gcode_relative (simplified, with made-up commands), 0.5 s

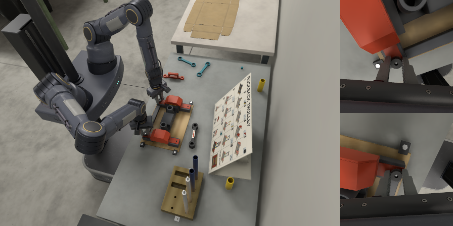R 372 -113 51, 0 0 -100, -94 -34 0, 22. L 374 118 51, 0 0 -100, -49 -87 0, 22. Base. Camera 787 -667 1095, -25 54 -80, 95 30 -10

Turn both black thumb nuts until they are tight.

T1 G91 G1 X-0.5 Y-0.5 Z-0.2 A-0.2 B0.3 C-53.9 S0.0
T2 G91 G1 X0.4 Y0.0 Z0.0 A-0.1 B0.1 C-56.8 S0.3
